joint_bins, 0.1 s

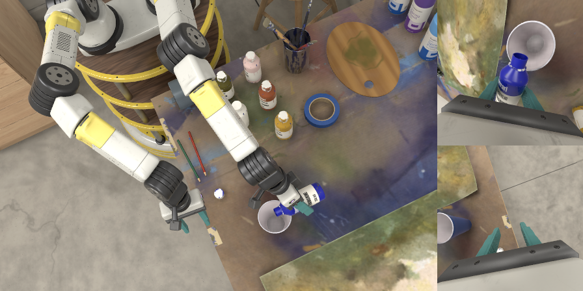R joints 15 60 43 68 -57 57 -139, 806 -92 145, 27 2 -96, -10 -99 -5, 52. L joints -18 71 -45 45 16 53 95, 878 204 142, 31 32 -89, -94 -6 -35, 53. Camera 1140 37 1517, -36 2 -93, 40 91 -14

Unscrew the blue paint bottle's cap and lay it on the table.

129 127 127 127 126 124 129 121 127 128 127 128 127 128 128 112
